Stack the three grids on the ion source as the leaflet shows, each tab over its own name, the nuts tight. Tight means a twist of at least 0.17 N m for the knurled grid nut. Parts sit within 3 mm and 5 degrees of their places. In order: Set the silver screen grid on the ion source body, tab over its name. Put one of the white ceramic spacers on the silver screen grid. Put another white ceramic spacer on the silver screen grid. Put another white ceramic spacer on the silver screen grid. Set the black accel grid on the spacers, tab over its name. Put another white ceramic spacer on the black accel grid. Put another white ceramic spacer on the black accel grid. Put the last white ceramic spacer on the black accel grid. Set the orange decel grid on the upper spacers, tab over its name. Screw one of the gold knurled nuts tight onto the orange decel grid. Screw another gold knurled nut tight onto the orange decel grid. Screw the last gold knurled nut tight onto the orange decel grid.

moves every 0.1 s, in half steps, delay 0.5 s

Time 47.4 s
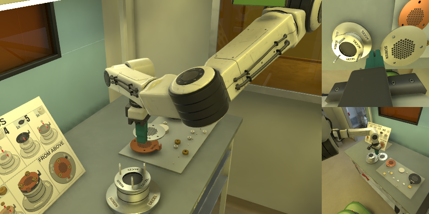C527 R485637456500600500531500595004e520562383

R485498474501514498500
R474498458503524499500
R467500444502530501500
R464500437500534500500e512476477
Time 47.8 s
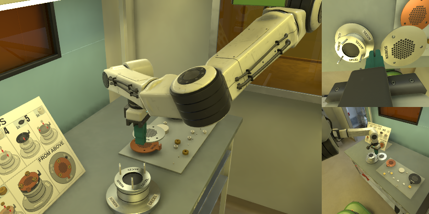C527 R485637456500600500533500594004e520562383

R462500436500534500500e510474480
R463498439502534501500
R462498436502536501500
R463500439500536500500
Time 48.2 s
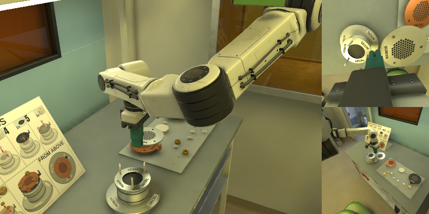C527 R481637449500600500545499589004e522559379

R465502443500532500500
R474512455500524500500
R484520473500516500500
R495516490
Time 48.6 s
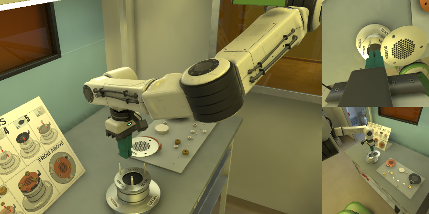C527 R473637435500600501567499575004e525555375

R499504497
hold
hold
hold
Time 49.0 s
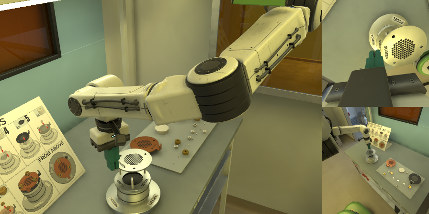C527 R466639424501600501581499559004e526555374

hold
R501498503
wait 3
R501506498
R501512498
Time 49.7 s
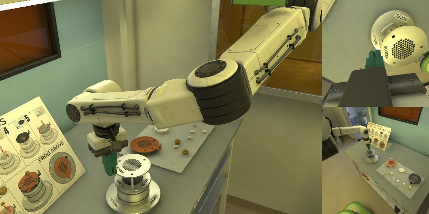C527 R466641423500600500582500557004e526556374

R500518500e498506503
R502524501e497508505
R502534501e497516508
R500540500
R500534500
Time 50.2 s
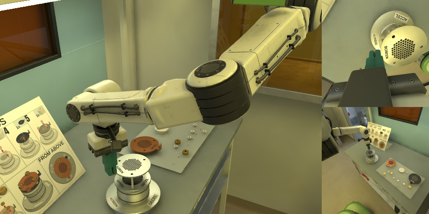C527 R466642424500600500582499557004e527557375

R500522500
hold
R502502501
hold
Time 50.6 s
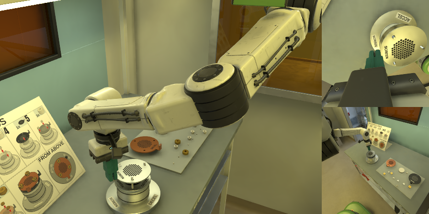C527 R466648424500600500582499557004e526560376

hold
R500500500500502500513
hold
hold
